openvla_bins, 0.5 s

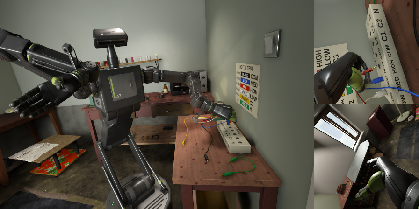R -308 -23 394, 26 36 -90, -90 43 -8, 96, tips 15 -12 123, 21 106 124, 4 106 125, -13 107 122, -28 104 102. L 422 86 850, 80 37 48, -44 -18 88, 1, tips 18 -34 106, 19 -56 108, 6 -44 67, -10 -41 60, -21 -40 54. Base. Camera 449, -13 -95 -27

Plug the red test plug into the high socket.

128 128 128 128 128 128 255 128 128 128 128 128 128 128 128 128 128 128 128 128 128 128 132 133 130 135 126 132 0 128 128 128 128 128 128 128 128 128 128 128 128 128 128 128 128 128 128
